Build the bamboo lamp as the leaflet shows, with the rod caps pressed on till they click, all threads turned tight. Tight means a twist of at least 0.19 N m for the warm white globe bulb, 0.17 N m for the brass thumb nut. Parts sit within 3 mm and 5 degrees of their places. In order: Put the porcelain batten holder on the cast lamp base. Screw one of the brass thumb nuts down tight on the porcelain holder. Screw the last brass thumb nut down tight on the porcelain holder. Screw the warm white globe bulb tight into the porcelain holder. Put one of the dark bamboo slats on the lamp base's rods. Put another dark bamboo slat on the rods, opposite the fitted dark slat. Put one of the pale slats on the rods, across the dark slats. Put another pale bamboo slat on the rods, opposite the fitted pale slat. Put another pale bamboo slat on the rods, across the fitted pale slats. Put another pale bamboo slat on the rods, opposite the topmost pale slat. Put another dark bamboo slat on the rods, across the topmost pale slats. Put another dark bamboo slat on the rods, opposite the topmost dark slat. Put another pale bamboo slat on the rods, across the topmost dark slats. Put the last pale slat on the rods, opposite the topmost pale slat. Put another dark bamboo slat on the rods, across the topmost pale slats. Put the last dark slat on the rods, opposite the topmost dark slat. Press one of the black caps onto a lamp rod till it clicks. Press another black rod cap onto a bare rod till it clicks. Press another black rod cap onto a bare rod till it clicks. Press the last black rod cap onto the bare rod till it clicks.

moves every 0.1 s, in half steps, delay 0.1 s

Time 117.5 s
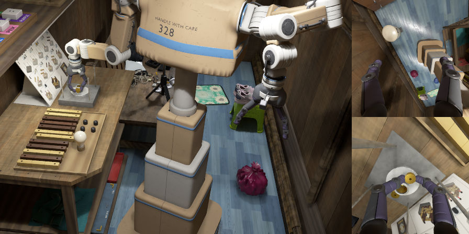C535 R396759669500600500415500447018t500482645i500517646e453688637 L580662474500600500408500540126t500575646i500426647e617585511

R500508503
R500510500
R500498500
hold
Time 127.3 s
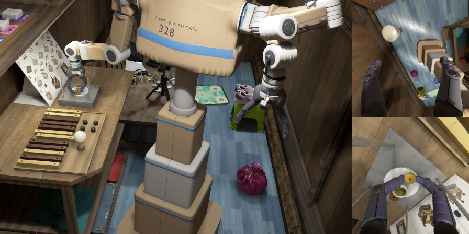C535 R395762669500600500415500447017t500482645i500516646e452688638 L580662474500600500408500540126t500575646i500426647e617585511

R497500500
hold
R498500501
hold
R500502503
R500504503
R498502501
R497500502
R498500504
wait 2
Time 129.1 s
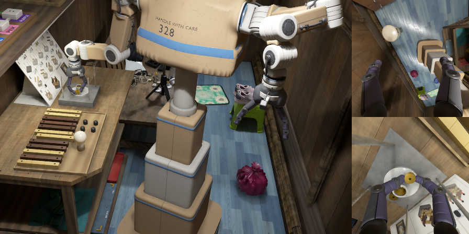C535 R395762669500600500415500447017t500482645i500516646e452688638 L580662474500600500408500540126t500575646i500426647e617585511

hold
R500504503
R498502504
R499498506
R501500504
hold
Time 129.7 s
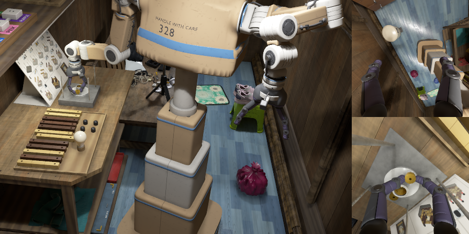C535 R395762669500600499415500447018t500482645i500517646e452688638 L580662474500600500408500540126t500575646i500426647e617585511

R500502503
R500504503
R500502503
R500500507
R501500504
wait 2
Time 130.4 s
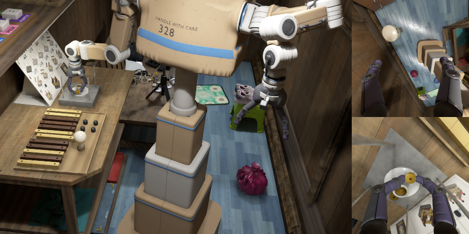C535 R395762670500600499415500447018t500483645i500517647e452688638 L580662474500600500408500540126t500575646i500426647e617585511

R501502502
hold
R501502504i500481492
R502500506
R503498508
R503498508
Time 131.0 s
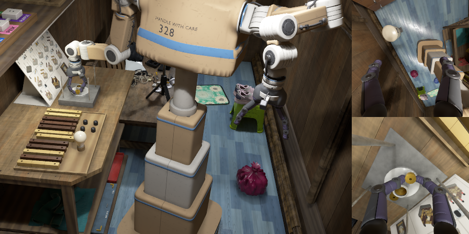C535 R395762670500600499415500447018t500483645i500517646e452688638 L580662474500600500408500540126t500575646i500426647e617585511

R503496505
R502498503
R501500502
R501500502
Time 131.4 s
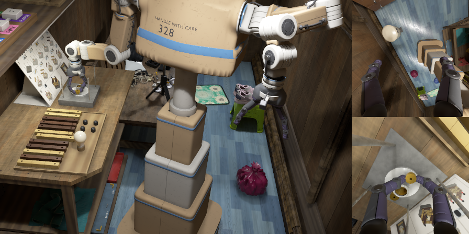C535 R395762670500600499415500447018t500484645i500518647e453688638 L580662474500600500408500540126t500575646i500426647e617585511

R501502502
R502502503
R503502505
R505500507
R505498504
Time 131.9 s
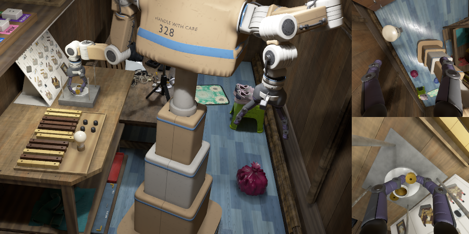C535 R395762670500600499415500447018t500484645i500518646e453688638 L580662474500600500408500540126t500575646i500426647e617585511

R503500500
hold
R503502500
hold
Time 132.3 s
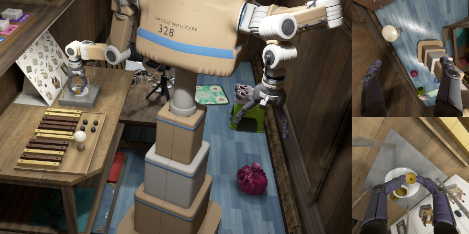C535 R396762670500600499415500447018t500484645i500518646e453688638 L580662474500600500408500540126t500575646i500426647e617585511

R503504500
R504502499
R506498501
R503500500
R503502500
